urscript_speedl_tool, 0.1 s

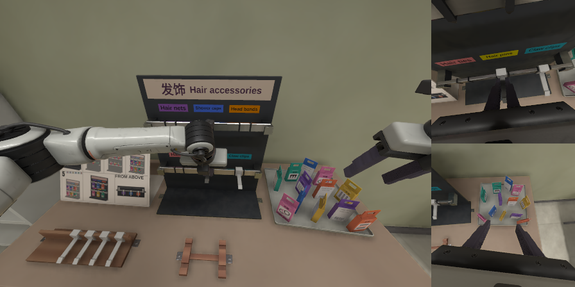R 386 264 260, 11 91 39, 96 0 -27, 73. L -29 387 395, 2 87 48, 100 0 -5, 13. Base. Head 2 33. Camera 585, 0 55 84, 100 0 0

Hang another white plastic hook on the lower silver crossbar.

speedl(in_tool([0.000, 0.000, 0.000, 0.00, 0.00, 0.00]), a=5) # right
rq_move(110) # right
speedl(in_tool([-0.033, 0.003, 0.060, 0.01, 0.04, 0.00]), a=5) # left
rq_move(241) # left
set_base([0.000, 0.000, 0.00])
set_head([0.00, 0.00])
